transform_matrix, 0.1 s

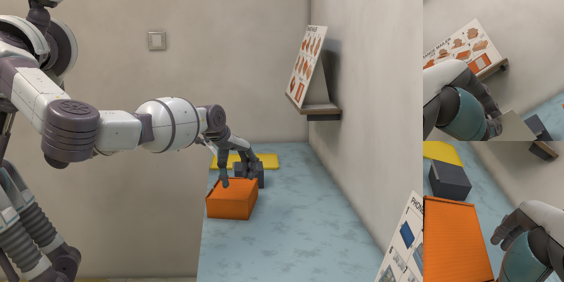R 724 -174 896, 6 4 -100, 77 63 7, 74, tips 21 11 153, 30 105 155, 6 105 154. L 630 167 940, 70 -7 -71, -70 6 -71, 0, tips 22 -50 152, 30 -66 154, 6 -65 154. Base. Camera 604 -1655 1388, 3 97 -24, 100 -4 -3
right matrix: -0.632 0.773 0.057 0.724 0.775 0.630 0.037 -0.174 -0.007 0.068 -0.998 0.896; gripper: 0.074; thumb: 0.021 0.011 0.153; index: 0.030 0.105 0.155; middle: 0.006 0.105 0.154
left matrix: -0.095 -0.704 0.704 0.630 -0.995 0.065 -0.069 0.167 0.003 -0.707 -0.707 0.940; gripper: 0.000; thumb: 0.022 -0.050 0.152; index: 0.030 -0.066 0.154; middle: 0.006 -0.065 0.154
base: 0.000 0.000 0.000

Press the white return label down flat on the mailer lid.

right matrix: -0.645 0.763 0.049 0.726 0.764 0.644 0.043 -0.175 0.001 0.066 -0.998 0.896; thumb: 0.022 0.011 0.153
left matrix: -0.096 -0.704 0.704 0.630 -0.995 0.065 -0.071 0.167 0.004 -0.707 -0.707 0.939; thumb: 0.023 -0.061 0.149; index: 0.029 -0.060 0.151; middle: 0.006 -0.060 0.152
